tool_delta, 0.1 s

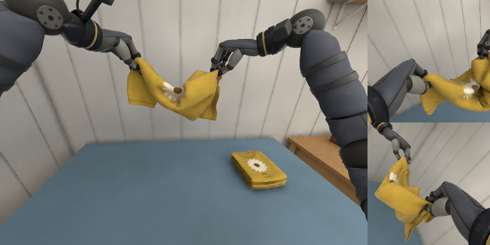R 102 46 472, -45 84 32, -68 -55 49, 0, tips 16 39 125, 23 54 127, 3 52 127, -13 47 122, -28 49 109. L -129 31 443, 41 81 42, -4 48 -88, 0, tips 12 -44 123, 22 -48 125, 4 -53 128, -12 -47 122, -28 -88 110. Base. Head -5 25. Camera 538, 0 42 91, 100 0 0

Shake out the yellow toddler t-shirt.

R500492509502499501500t506543474i495471485m502484491r500500500l500500500 L504489481506488502500t509463477i495524487m501518490l501500500 B500500500
